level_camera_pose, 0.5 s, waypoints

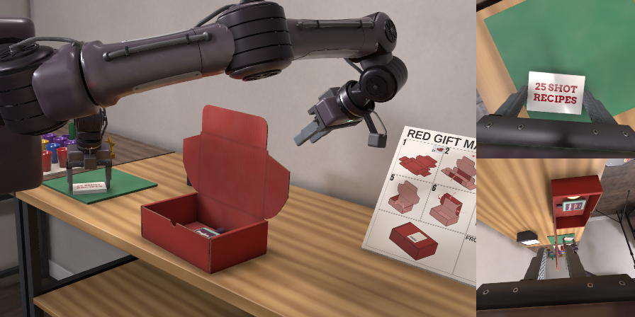R 143 261 1123, -52 64 56, -74 -1 -68, 32. L -401 517 1569, -9 96 26, 95 1 32, 90. Base. Camera 543, 1 26 96, 100 -3 0
R536565531448564556426499432032 L400629642491596526595501532090 B500500500

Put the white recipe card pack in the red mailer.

L403610639490596526594500534088
